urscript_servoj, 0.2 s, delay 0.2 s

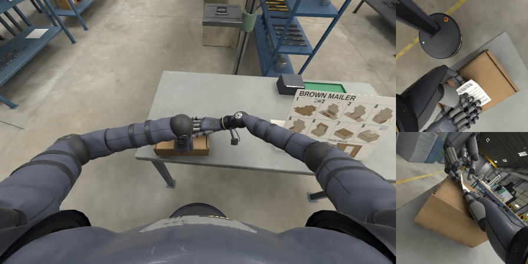R joints 43 27 -73 67 122 -40 -89, 508 -12 827, 5 38 -92, 7 92 39, 30, tips 56 104 74, 27 144 97, 4 154 101, -18 145 97, -39 122 86. L joints 48 26 -78 110 39 -95 -104, 451 76 912, 76 3 -65, 65 -6 76, 17, tips 16 -32 124, 24 -64 125, 7 -64 124, -10 -41 61, -22 -40 54. Torso joints 806. Base. Head 0 59. Camera 115 0 1503, 52 0 -85, 0 -100 0
servoj([0.7562, 0.4694, -1.2817, 1.1671, 2.1253, -0.7035, -1.5522]) # right
rq_move(176) # right
set_thumb([0.056, 0.104, 0.074]) # right
set_index([0.027, 0.144, 0.097]) # right
set_middle([0.004, 0.154, 0.101]) # right
set_ring([-0.018, 0.145, 0.097]) # right
set_little([-0.039, 0.122, 0.086]) # right
servoj([0.8326, 0.4501, -1.3681, 1.9255, 0.6849, -1.6652, -1.8094]) # left
rq_move(210) # left
set_thumb([0.016, -0.032, 0.124]) # left
set_index([0.024, -0.064, 0.125]) # left
set_middle([0.007, -0.064, 0.124]) # left
set_ring([-0.010, -0.041, 0.061]) # left
set_little([-0.022, -0.040, 0.054]) # left
set_torso([0.806])
set_base([0.000, 0.000, 0.0000])
set_head([0.0014, 1.0227])

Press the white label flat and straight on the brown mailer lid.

servoj([0.7869, 0.4536, -1.3431, 1.1372, 2.0717, -0.6871, -1.4801]) # right
rq_move(215) # right
set_index([0.027, 0.129, 0.110]) # right
set_middle([0.002, 0.143, 0.113]) # right
set_ring([-0.018, 0.137, 0.105]) # right
set_little([-0.040, 0.123, 0.085]) # right
servoj([0.8546, 0.4311, -1.3168, 1.8522, 0.8342, -1.6962, -1.8686]) # left
set_thumb([0.015, -0.031, 0.125]) # left
set_middle([0.006, -0.063, 0.125]) # left
set_ring([-0.010, -0.041, 0.064]) # left
set_little([-0.022, -0.039, 0.058]) # left
set_base([0.000, 0.000, -0.0001])
set_head([-0.0001, 1.0225])
